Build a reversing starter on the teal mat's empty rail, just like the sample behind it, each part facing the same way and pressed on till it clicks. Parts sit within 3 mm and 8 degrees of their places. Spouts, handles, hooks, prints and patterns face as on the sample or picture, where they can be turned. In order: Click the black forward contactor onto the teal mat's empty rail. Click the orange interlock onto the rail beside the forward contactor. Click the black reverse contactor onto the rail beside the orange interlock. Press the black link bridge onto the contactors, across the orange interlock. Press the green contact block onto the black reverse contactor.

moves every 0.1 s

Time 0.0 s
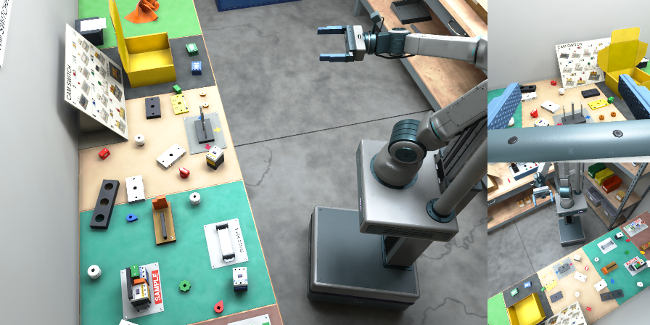C555 R558705502400508506505497600110e675673438

hold
B504500496
B515500485
B530499470
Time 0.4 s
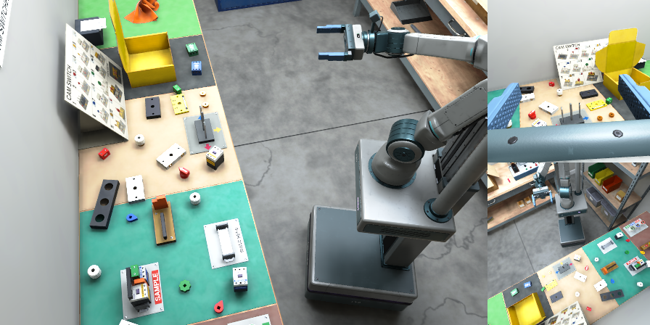C555 R557704504401507508508497600110e672673438

R497501501 B544498455
B554497446
B560497441
B562497440
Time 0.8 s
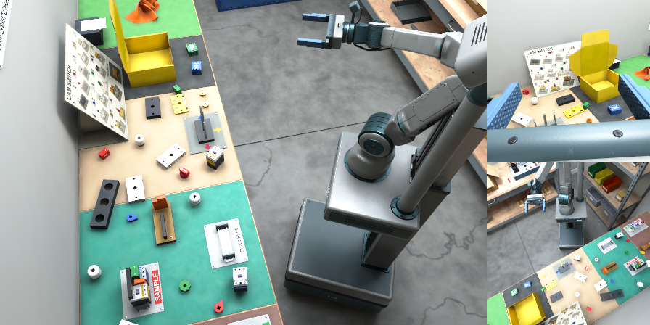C555 R544704522403508523523497597110e650673438

R500500501 B559497442
B552497448
B542498459
B529499474
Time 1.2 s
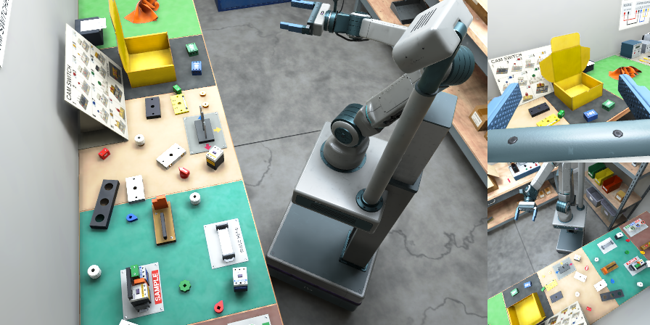C555 R535705541407508537537497593110e627673442

R501500499 B514499489
hold
hold
hold
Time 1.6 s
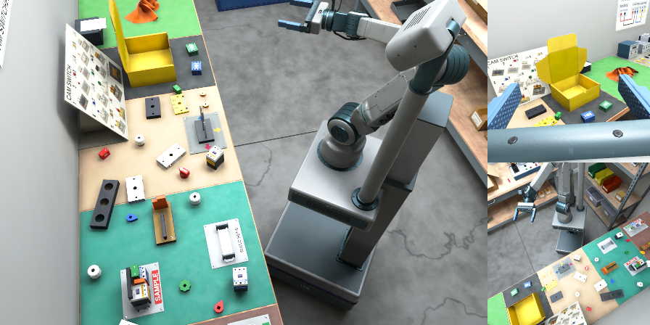C555 R535705542408508538538497593110e623673443

R498500500
R499500500
hold
hold
hold
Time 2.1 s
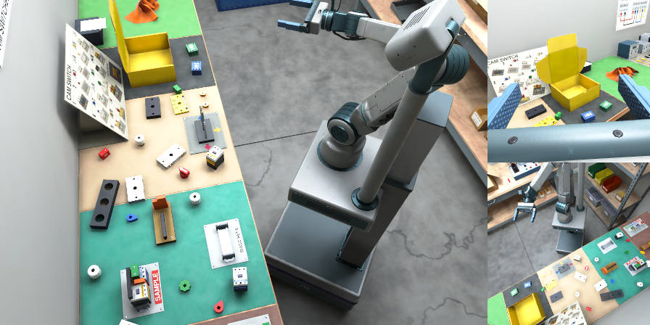C555 R534705542408508538538497593110e624673443

hold
B500500500
R497501501500500499500
R492504502499501497500
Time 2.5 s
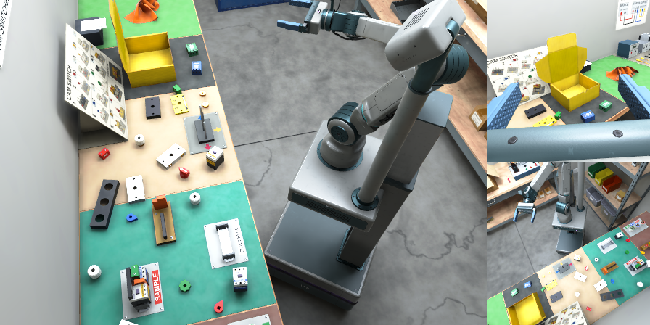C555 R534705542408508538538497593110e623673443

R485508503497501495500
R479513503496501494500
R473517503496502492500e482491510
R467522503495503490500e477490512
